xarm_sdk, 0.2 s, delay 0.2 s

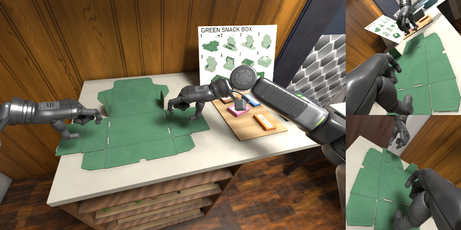R 519 -155 79, 8 34 -94, 29 89 35, 37, tips 15 11 113, 15 82 113, 6 43 74, -10 40 66, -22 39 60. L 517 139 79, 9 -33 -94, -30 89 -34, 36, tips 15 -12 112, 15 -82 113, 6 -44 74, -10 -40 66, -21 -39 60. Base. Head -14 34. Camera 164 -22 444, 69 -20 -69, -24 -97 4
right.set_servo_cartesian([519.1, -155.0, 78.6, 159.5, -1.5, 162.4])
right.set_gripper_position(326)
right.move_thumb(15.0, 10.9, 112.7)
right.move_index(15.4, 81.9, 113.3)
right.move_middle(5.9, 43.5, 74.1)
right.move_ring(-10.0, 39.9, 66.3)
right.move_little(-21.6, 38.8, 59.8)
left.set_servo_cartesian([516.9, 139.0, 79.1, -159.9, -1.2, -162.1])
left.set_gripper_position(321)
left.move_thumb(15.2, -11.5, 111.9)
left.move_index(15.0, -82.0, 113.1)
left.move_middle(5.9, -43.5, 74.0)
left.move_ring(-9.7, -40.2, 66.3)
left.move_little(-21.3, -38.9, 59.5)
base.move(0.0, 0.0, 0.0)
head.move(-14.3, 34.4)

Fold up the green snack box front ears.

right.set_servo_cartesian([472.4, -172.9, 25.9, 161.6, -0.1, 166.0])
right.set_gripper_position(330)
right.move_thumb(14.4, 10.9, 112.6)
right.move_middle(5.9, 43.5, 74.0)
right.move_ring(-10.0, 40.0, 66.3)
right.move_little(-20.9, 38.8, 60.5)
left.set_servo_cartesian([469.6, 157.0, 27.1, -162.1, 0.1, -165.6])
left.set_gripper_position(322)
left.move_thumb(15.2, -10.6, 112.1)
left.move_index(14.9, -81.8, 113.2)
left.move_middle(6.0, -43.5, 74.1)
left.move_ring(-9.8, -40.2, 66.4)
left.move_little(-21.0, -39.3, 60.1)
